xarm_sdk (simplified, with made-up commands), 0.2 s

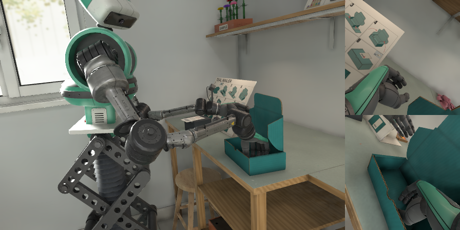R 521 -160 18, 2 2 -100, 76 65 3, 19, tips 16 29 124, 21 63 125, 4 63 125, -13 64 122, -27 66 110. L 606 66 140, 67 -67 -30, -71 -70 -1, 18, tips 15 -30 125, 21 -63 125, 4 -64 125, -12 -63 122, -28 -66 109. Base. Camera 180 -1002 422, 7 97 -23, 99 -9 -9
right.set_servo_cartesian([521.1, -159.8, 18.0, 178.3, 0.0, 130.3])
right.set_gripper_position(172)
right.move_thumb(16.0, 28.7, 124.2)
right.move_index(21.1, 63.2, 125.3)
right.move_middle(3.9, 63.0, 125.4)
right.move_ring(-12.7, 64.0, 121.7)
right.move_little(-27.4, 66.1, 109.6)
left.set_servo_cartesian([606.3, 65.8, 139.7, -177.4, -72.2, -47.7])
left.set_gripper_position(160)
left.move_thumb(15.1, -30.3, 124.6)
left.move_index(20.9, -63.0, 125.4)
left.move_middle(4.3, -63.8, 125.3)
left.move_ring(-12.2, -63.4, 122.0)
left.move_little(-27.9, -65.8, 109.4)
base.move(0.0, 0.0, 0.0)

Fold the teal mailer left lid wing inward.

right.set_servo_cartesian([521.1, -159.8, 3.7, 178.4, 0.0, 131.2])
right.set_gripper_position(162)
right.move_thumb(14.9, 29.8, 124.9)
right.move_index(21.1, 63.5, 125.6)
right.move_middle(4.0, 63.2, 125.5)
right.move_ring(-12.8, 64.6, 121.8)
right.move_little(-27.5, 65.9, 109.6)
left.set_servo_cartesian([610.8, 56.3, 138.3, -177.5, -75.4, -44.5])
left.set_gripper_position(173)
left.move_thumb(14.8, -29.9, 124.9)
left.move_index(20.9, -63.8, 125.5)
left.move_middle(4.0, -63.9, 125.3)
left.move_ring(-12.2, -63.6, 122.0)
left.move_little(-27.8, -66.2, 109.4)
base.move(-0.1, 0.0, 0.0)
